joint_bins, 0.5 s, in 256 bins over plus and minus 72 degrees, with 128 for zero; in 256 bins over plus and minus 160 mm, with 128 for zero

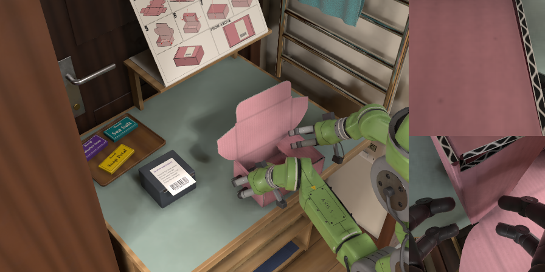R joints -15 -35 50 86 20 -59 -45, 539 -56 66, 72 26 -64, 6 90 43, 46, tips 18 -31 131, 18 31 131, -18 31 131, -18 -31 131. L joints -12 -30 45 82 4 -63 -58, 551 142 19, 70 4 -71, 0 100 5, 6, tips 19 17 128, 18 -5 126, -18 -6 127, -18 15 130. Torso joints 711. Base. Camera -138 783 1140, 57 -42 -71, -62 -78 -4

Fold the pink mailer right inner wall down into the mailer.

125 129 128 127 122 127 131 92 128 130 128 128 128 128 128 126 128 128 130 128 128 128 128 128 128 128 128 0 128 128 128 128 128 128 128 128 128 128 128 128 128 128 128 128
